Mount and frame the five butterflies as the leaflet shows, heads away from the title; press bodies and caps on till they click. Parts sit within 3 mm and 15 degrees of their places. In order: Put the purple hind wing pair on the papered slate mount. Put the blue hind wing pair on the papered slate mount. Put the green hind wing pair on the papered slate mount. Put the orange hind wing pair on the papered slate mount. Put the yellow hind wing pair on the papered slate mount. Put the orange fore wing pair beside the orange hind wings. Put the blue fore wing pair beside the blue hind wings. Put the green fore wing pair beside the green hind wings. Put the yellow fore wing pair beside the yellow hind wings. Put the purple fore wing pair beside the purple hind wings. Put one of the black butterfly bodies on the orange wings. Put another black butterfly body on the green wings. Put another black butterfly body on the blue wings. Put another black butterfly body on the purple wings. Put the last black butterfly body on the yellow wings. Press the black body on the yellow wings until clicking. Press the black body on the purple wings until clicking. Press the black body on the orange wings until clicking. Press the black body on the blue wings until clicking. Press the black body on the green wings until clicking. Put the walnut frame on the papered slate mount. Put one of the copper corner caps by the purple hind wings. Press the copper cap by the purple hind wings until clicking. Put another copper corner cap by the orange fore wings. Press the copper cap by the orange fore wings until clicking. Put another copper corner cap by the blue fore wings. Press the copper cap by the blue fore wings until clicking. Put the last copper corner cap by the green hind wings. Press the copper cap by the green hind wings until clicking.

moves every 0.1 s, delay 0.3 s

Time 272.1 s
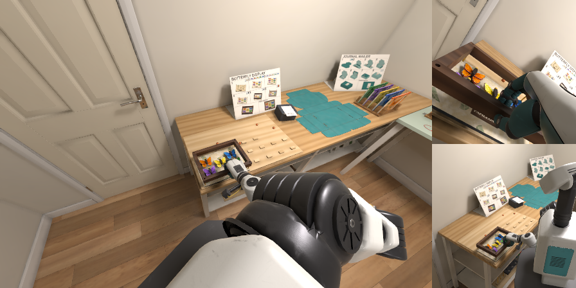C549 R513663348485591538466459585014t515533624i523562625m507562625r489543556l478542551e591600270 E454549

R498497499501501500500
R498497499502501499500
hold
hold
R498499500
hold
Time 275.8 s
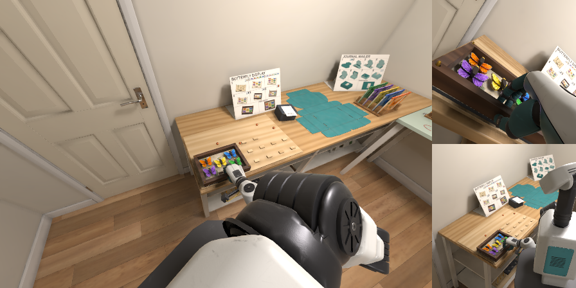C549 R513673349486591539467459585015t515533624i524562625m505563625r489543556l478542551e585608264 E454549

Rt501489500i500510500m500509499r500498504l501498503
Rt501490500i500507500m500507500r500499503l500499503
Rt500494500r500498507l500499504
Rm501501500r500499504l500499502
Rr500500504l501498504
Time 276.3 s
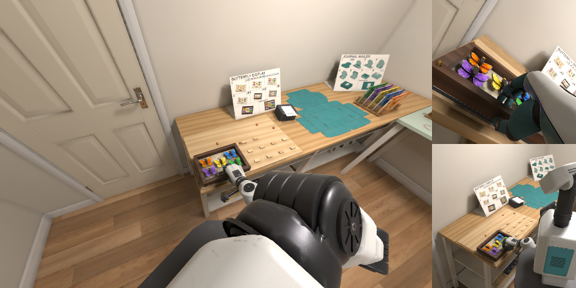C549 R513673349486591539467459585027t515527624i524569625m506569625r490543556l478542552e584608264 E454549

Rr500500502
Rr500500502l501499503
Rr500500502
Rr500500502l500500502
hold
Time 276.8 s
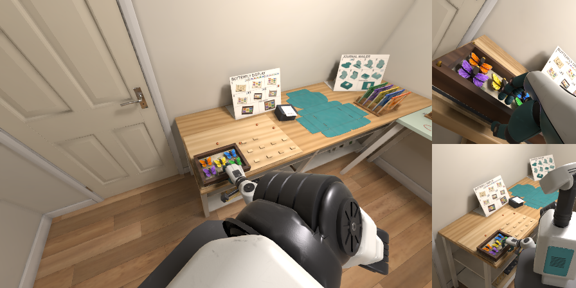C549 R513673349486591539467459585037t515521624i524573625m507573625r490541564l479539558e584608264 E454549

Rr500499501
R499497500t500499500i500501500m500501500
R499494500
R498490500
R498486500
R499483500
R499482500
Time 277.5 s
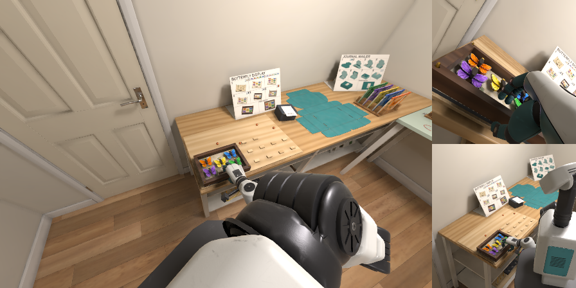C549 R513672349486591539467459585038t515520624i524573625m507574625r490540566l478539560e585608265 E454549

R498484500
R498488500
R498493500
R498496500
hold
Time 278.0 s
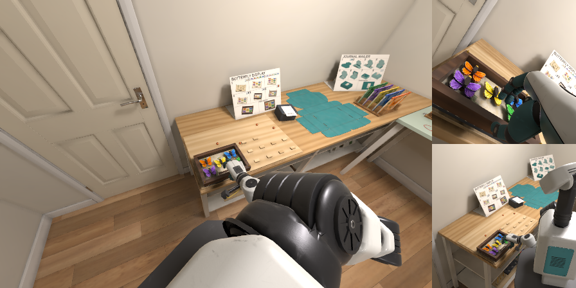C549 R513665349486591539467459585039t515520624i524574625m507574625r490540566l478539560e589603268 E454549

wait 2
Ri500502501m500499500
Rt500492501i498510502m499491496
Rt500481502i496521502m498478480
Rt500473500i495525499m499472461
Rt500476497i494521496m501481456
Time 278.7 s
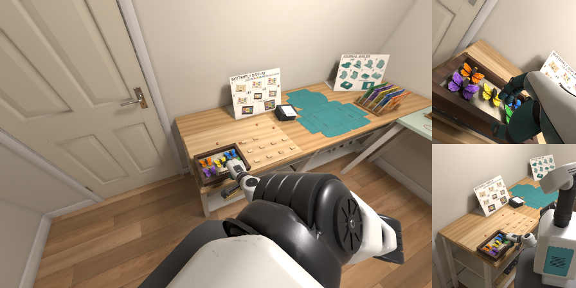C549 R513663349486591539467459585039t515520624i524575626m507573625r490540566l478539560e590602268 E454549

Rt501486497i495511497m501492471
Ri497505498m501498490
Rm500500497
hold
hold
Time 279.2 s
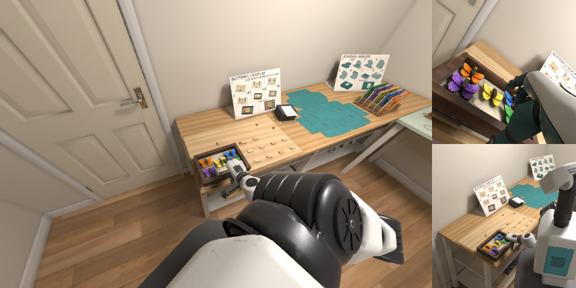C549 R513663349486591539467459585070t515489623i516605624m506543576r490540566l478539560e590602268 E454549

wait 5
R500500507498500499500t499514501i499484501
R502502515495500498500t500516500i500482498
R504504526492500497500t500514498i500485495
R506505533490500495500t500510492i501486483
R507505538489500495500t501512484i501489486
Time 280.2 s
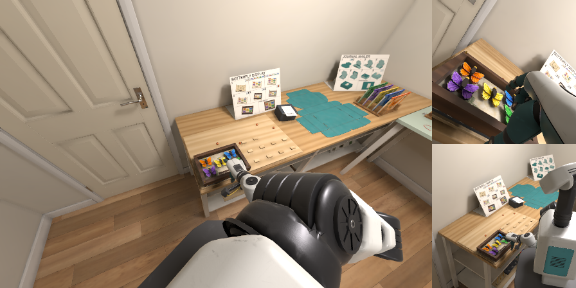C549 R513664351486592537467460586059t515496624i515596625m506544575r490540566l478539560e590602270 E454549

R507504540489501495500i501490490
R508503542489501495500t501511490i501491497
R510502544490501494500t501511496i501494499
R513502547491500495500t501510499i501495500
R515501548492500496500t499501499i500498499m500500499r500500499l501500499
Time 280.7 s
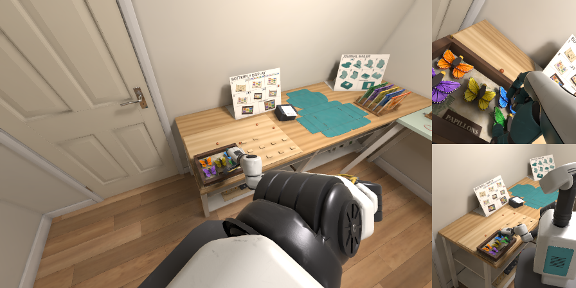C549 R517667368493598520465479591029t516515609i516575608m506544575r490540566l478539560e589597288 E454549

R518500549493500497500t500505498i501492497m500500497r500500497l501501498
R520499548494500498500t500499500i500499500m501500500r501500500l501500500
R522499546496500499500t501502500m500500501r500500501l500500501
R523499543497499500500t500504499i500496499m500499500r500501500l500500499
R520499535t500500501i500500501m500500501r500500501l500500501
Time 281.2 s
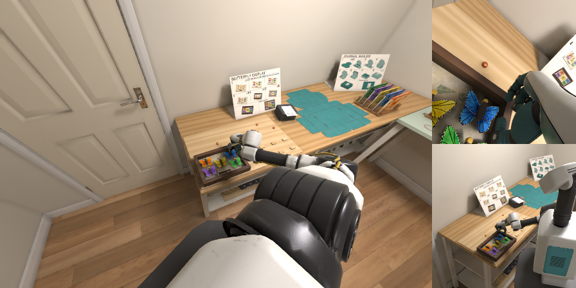C549 R526669392500600504464496593014t517526606i518566606m506544573r490540565l479539559e582595304 E454549

R515498524t500500501i500501501
R508498512t500498501r500500501l500500501
R503498503500500500500
hold
hold
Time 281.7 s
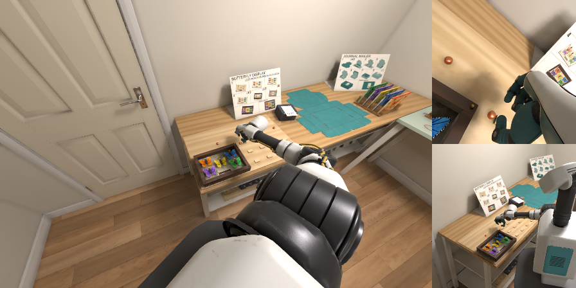C549 R536669410500600500463500593013t517527607i518567608m506543574r490540566l479539560e573598314 E454549

hold
hold
hold
R500499498
R500498497
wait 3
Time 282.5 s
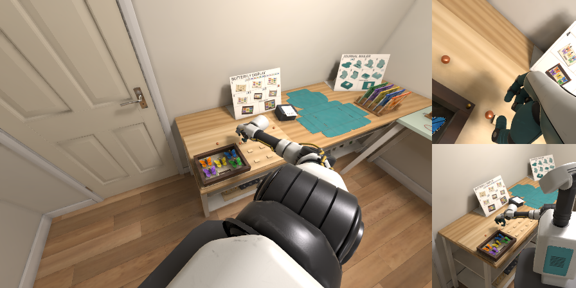C549 R537669410500600500463500593014t517526607i517567608m506544575r490540566l479539560e572598314 E454549

R499501500
R499505500
R499514500
R499520499
R499521499
R499518498
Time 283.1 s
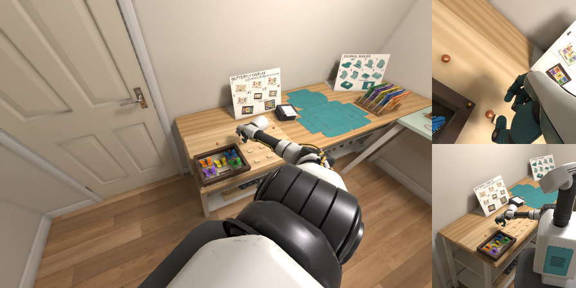C549 R537670410500600500463500593014t517526607i517567608m506544575r490540566l479539560e571598314 E454549

R499514498
R499510499
R499506499
R500504499
hold
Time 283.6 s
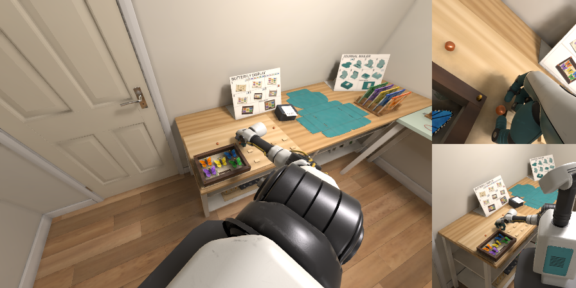C549 R537680410500600500463500593014t517526607i517567608m506544575r490540566l479539560e564606313 E454549

hold
hold
Rt500505500i500495501
hold
Ri500495500
R500500498500500499500i501495500
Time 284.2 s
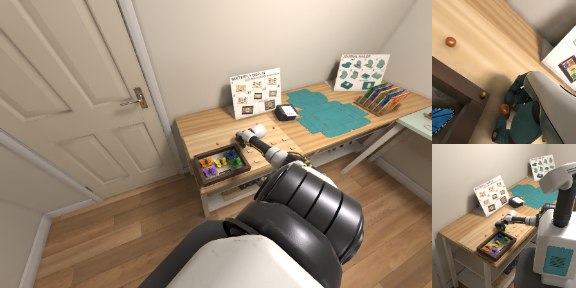C549 R537683410500600500463500593014t517526607i518567607m506544575r490540566l479539560e562607314 E454549

Rt501502500i501495500
R499499497t500498500i500495500
Rt500498500i500499500
Rt500502499i500498499m500500498r500500499l500500499
Rt501504498i501497498m500500497r500500497l501500497
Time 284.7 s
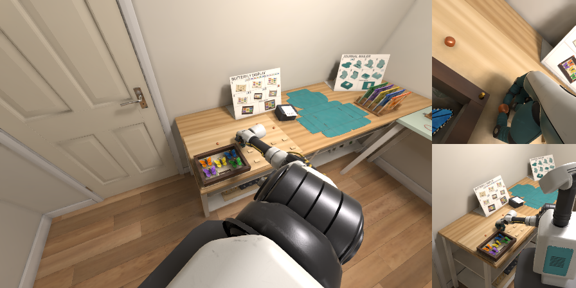C549 R537683411500600500463500593006t517531607i518561608m506544575r490540566l479539560e562607314 E454549

Rm500500497
Rt500503499i501496499m500500497r500500497
Rm500500497r500500497l500500497
Rm500500497r500500497
Rm500500497r500500497
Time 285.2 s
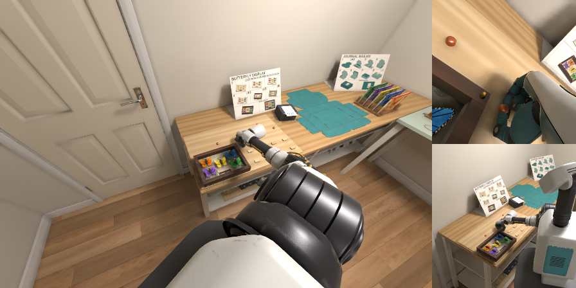C549 R537683410500600500463500593004t518532606i519559607m507544572r490540564l479539557e562607313 E454549

Rm500500497r500500497l500501498
R499499499
R499496499m500500497r500501498
R499493499
R499488499i501495498m500501498r499501499l500501499
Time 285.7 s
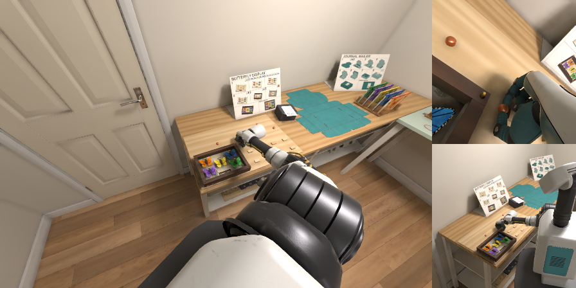C549 R537683410500600500463500593004t518533606i519559608m507544567r490540560l479539554e562607313 E454549

R499484499
R499481499
R499479499
R500478499
R498478498500499500500
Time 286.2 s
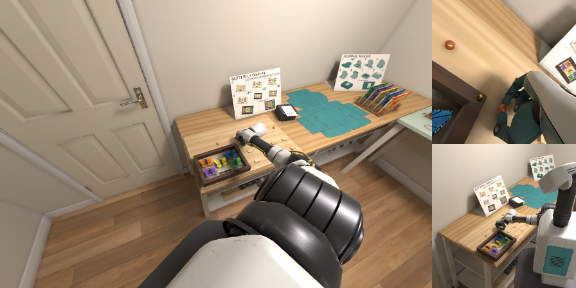C549 R537679410500600500463500593004t518533606i519559608m507545564r490541558l478541552e565605313 E454549

R489481492499493500500
R478484484499487499500
R467487476499480499500
R461489468499475499500
R459492463498473499500
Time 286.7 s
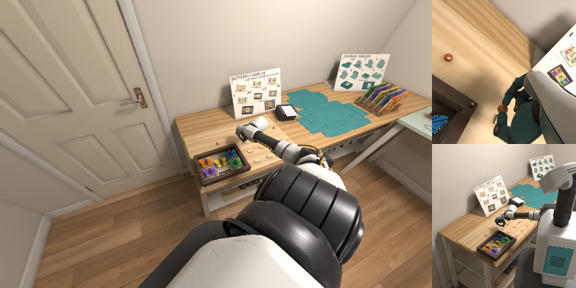C549 R535670409500600500460500591004t518533606i519559608m507545564r490541558l478541552e572598314 E454549

R460495461498473499500
R461497459499473499500
R464498457499474499500
R465499455499473500500
R466500454499473501500
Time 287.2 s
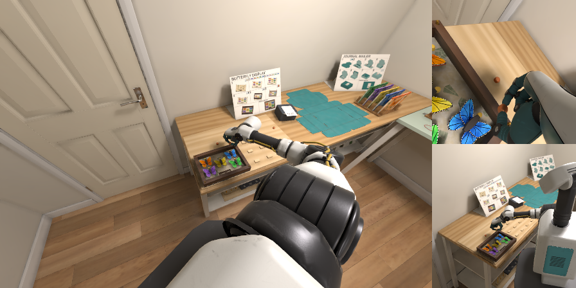C549 R517665393503600499426503567004t518533606i519559608m507545564r490541558l478541552e576595313 E454549

R468500454499473501500
R469500453499473501500
R471500453499473501500
R473502451499473501500
R476503451499473502500
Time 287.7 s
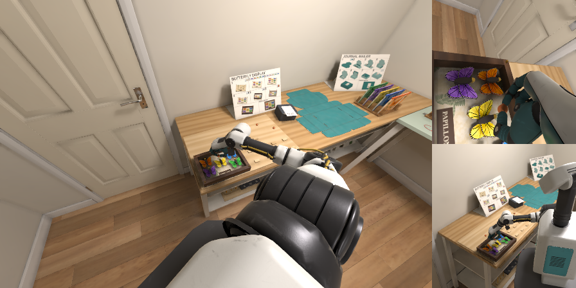C549 R499666371504600500403504525004t518533606i519559608m507545564r490541558l478541552e575600309 E454549

R477505452499473502500
R482506460499478502500
R487506469499484502500
R493504483499491501500
hold
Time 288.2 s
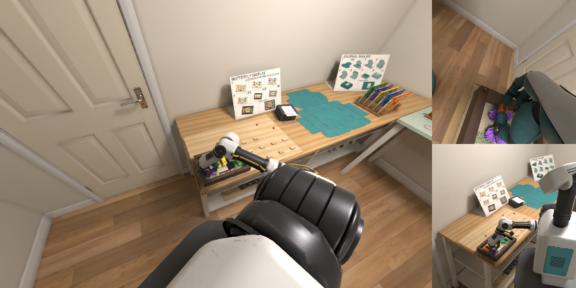C549 R486667346501600501403502478004t518533606i519559608m507545564r490541558l478541552e568612301 E454549

hold
R500498500500500500500
hold
hold
R498502499
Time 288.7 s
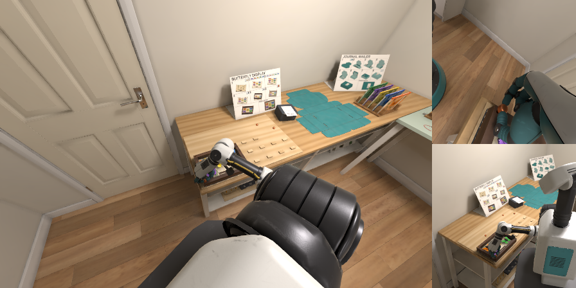C549 R483670338499600500407500463004t518533606i519559608m507545564r490541558l478541552e563617297 E454549

R498504500
R498503500
R498501500
R499502499
R499503499
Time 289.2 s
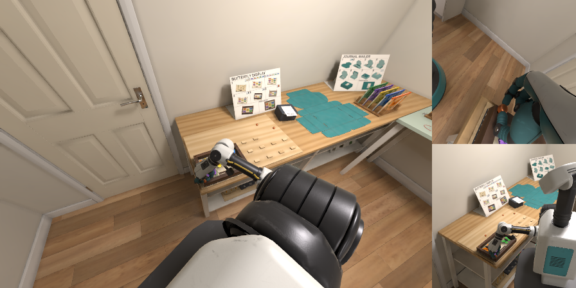C549 R483670338499600500407499463004t518533606i519559608m507545564r490541558l478541552e563618296 E454549

R499503499
R499502499
hold
hold
hold
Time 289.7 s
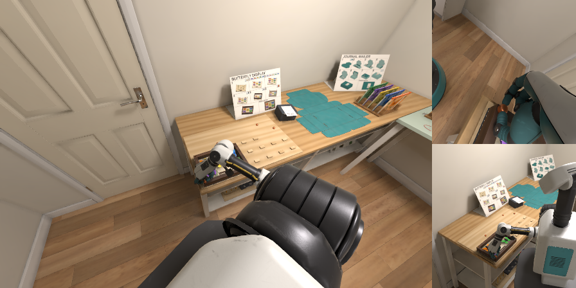C549 R483672338499600500407499463004t518533606i519559608m507545564r490541558l478541552e561619295 E454549

Rt500501500i500498499
Rt501500500i500499500
Rt500498500i500502500
Rt500495501i500504500
Rt499492499i499510499m500499503r500500502l500500502
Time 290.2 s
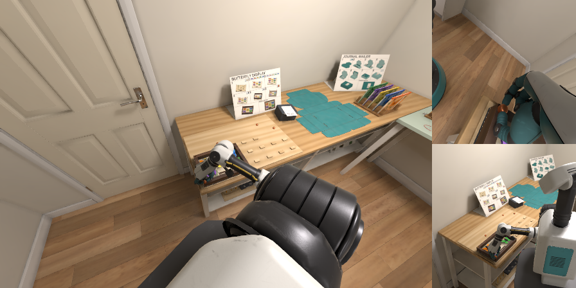C549 R483673338499600500407499463004t518533607i519559608m507545564r490541558l478541552e561619295 E454549

R499499500t499492500m500499506l500500503
Rt499497499m500500506r500499506l500500503
Ri499501500m500500506l501498504
Rt500502500m500500504r500499505
Rm500500503r500500502l501499503
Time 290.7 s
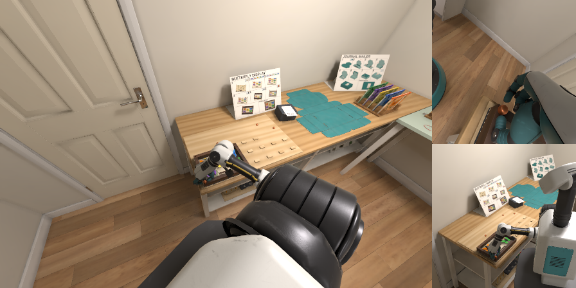C549 R483673338499600500407499463016t517525607i518567608m507544567r490541559l478541554e561619295 E454549

Rr500500502
hold
Rm500500501l500500501
R499498499t500504500i500495500
R499491499t500505500
R500486499i500495500
R500488500i500495500
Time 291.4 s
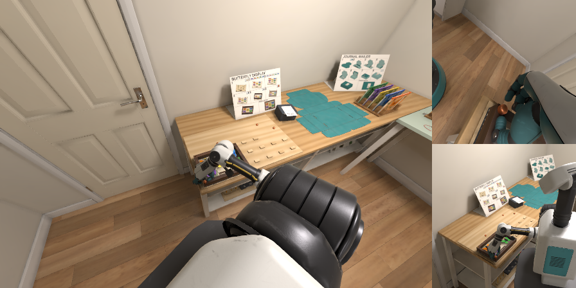C549 R483673338499600500407499463016t517525607i517569608m507544574r490540566l479539559e561619295 E454549

Ri500495500
R499499500500500501500t501502500i501495500
R500500500t501503500i501495500
R500500500499500501500t500504500i500495500
R500500500499500501500t500504500i501495500
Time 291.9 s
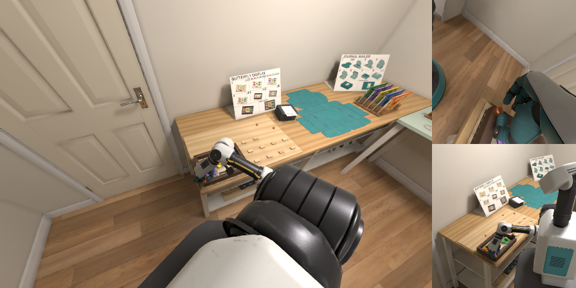C549 R483669338499600500407499463007t517531607i518561608m507544574r490540566l478539559e563617297 E454549

R500500500t500503500i501495500
R500500500500500501500t500503500i501496500
R500500500t500503500
Rt500503500
R499501499t500505500
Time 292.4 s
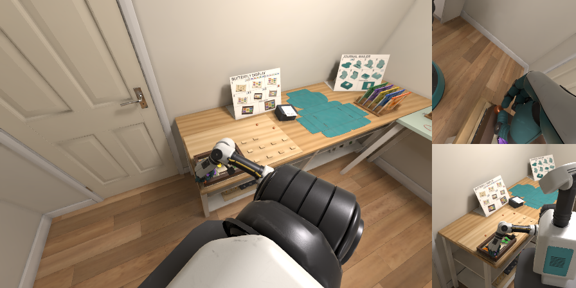C549 R483669339498600499407497463000t518535607i519554608m507544574r490540566l478539559e564616298 E454549

R499502499t500505499
R499502499t500502498i500497498
Rt500504497i500495497m500500498r500500499l501500499
Rr500501498l501500498
R499500500m500500497
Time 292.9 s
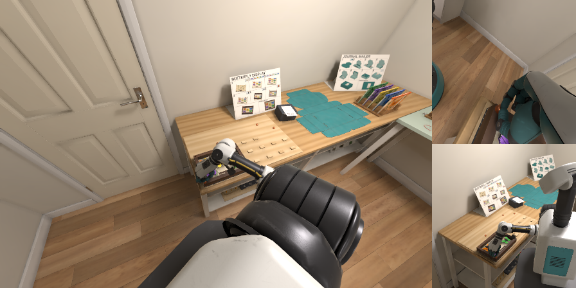C549 R483670339497600499407497463000t518539607i520552608m507544574r490540566l478539559e565616298 E454549

Rr500500498
R499501500l500500499
R499503500r500500499
R499506500
R499508500
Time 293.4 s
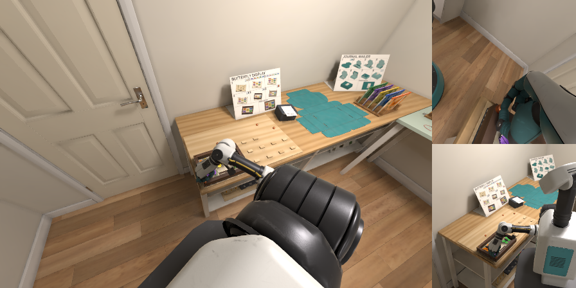C549 R484670339497600499407497463000t517540606i519550607m507544571r490541564l479539558e565616298 E454549

R500509500
R500509500
R500509500
hold
R500507500
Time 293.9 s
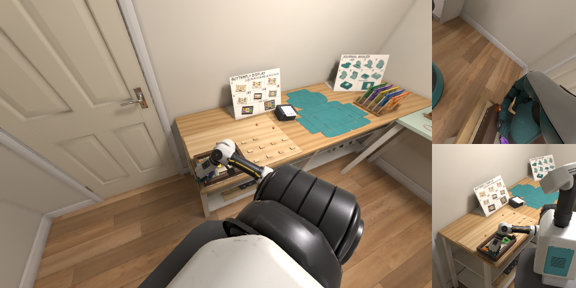C549 R483671339496600500407496463000t517539605i520550606m507544571r490540563l479540557e564617298 E454549

R500504500
R500502499
R500500499
R500499500
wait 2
R499497499t501504498
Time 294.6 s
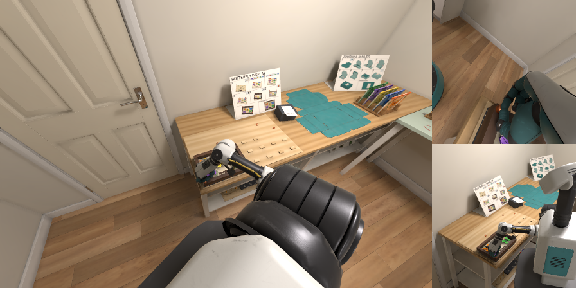C549 R484671339496600499407496463000t517539606i519550606m507544571r490540563l479540557e564616298 E454549

R499493499t501500500i500501500
R499488500t500493501i498511501m500500502r500500502l500500502
R499487502500501500500t500488502i498516501
R500490512500505499500t499488500i498515500r500500502
R502495524500509499500t500492500i499508500m499500502r500500501l500500501
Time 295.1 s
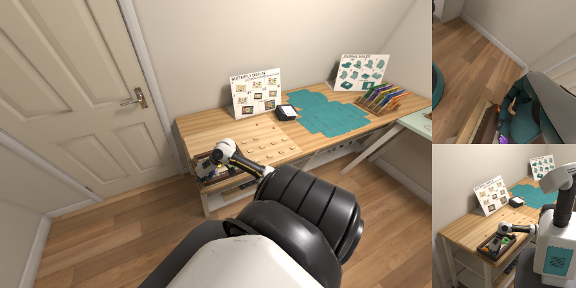C549 R484669339497600499407497463000t518539606i519551607m507544571r490540563l479540557e565616298 E454549

R504498537500513498500t500497499r500500501
R506498546500516498500
R507498549500518498500
R508497550501519499500
R509497549501519499500
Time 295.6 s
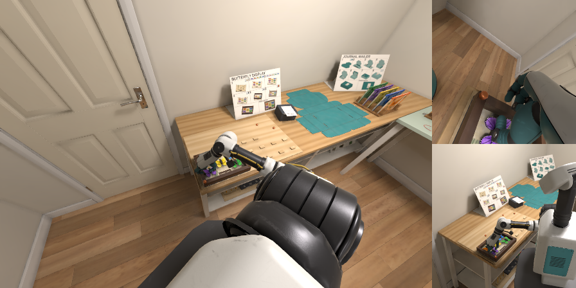C549 R485666350499600499403499476014t517526606i517567608m506544574r490540566l478539559e566612304 E454549

R510496548501519499500
R511496548501520499500
R512496548501520500500
R513497548501520500500
R514498548502521500500
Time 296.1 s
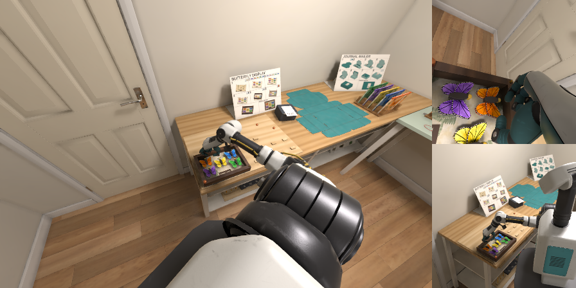C549 R490665376500600499401500510014t517526606i517568608m506544574r490540566l478539559e562609312 E454549

R514502547502522500500
R513506545501523500500
R510512534500520500500
R506515522500515499500
R502511509501508499500
